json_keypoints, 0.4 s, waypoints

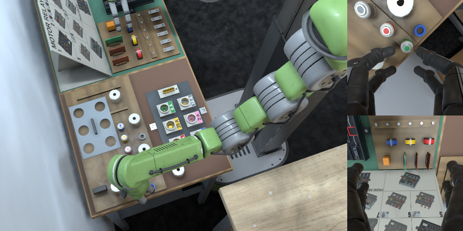R 415 -330 208, 0 0 -100, 0 100 0, 126, tips 18 -74 147, 18 74 147, -18 74 147, -18 -74 147. L 540 235 76, -1 -1 -100, -64 77 0, 30, tips 18 23 147, 18 -23 147, -18 -23 146, -18 24 147. Base. Camera 513 488 1261, -13 -35 -93, -94 33 1
{"right": {"points": [414.3, -329.6, 328.5, 414.7, -403.1, 208.7, 414.7, -257.0, 208.2], "thumb": [18.4, -73.8, 146.7], "index": [18.4, 73.7, 146.7], "middle": [-18.4, 73.7, 146.7], "ring": [-18.4, -73.7, 146.7]}, "left": {"points": [540.7, 236.2, 196.2, 523.9, 254.5, 76.2, 556.0, 215.8, 76.3], "thumb": [17.9, 23.1, 146.8], "index": [18.4, -23.3, 146.7], "middle": [-18.4, -22.7, 146.2], "ring": [-18.4, 23.6, 147.0]}, "base": [0.0, 0.0, 0.000]}

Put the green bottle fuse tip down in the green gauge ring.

{"right": {"points": [414.8, -329.6, 328.3, 415.2, -403.1, 208.6, 415.2, -257.0, 208.0]}, "left": {"points": [539.7, 236.4, 172.2, 523.3, 255.9, 52.3, 555.7, 217.2, 52.2], "thumb": [17.9, 23.0, 146.8], "index": [18.4, -23.6, 146.5], "middle": [-18.4, -23.0, 146.3], "ring": [-18.4, 23.5, 147.0]}, "base": [0.0, -0.1, 0.000]}
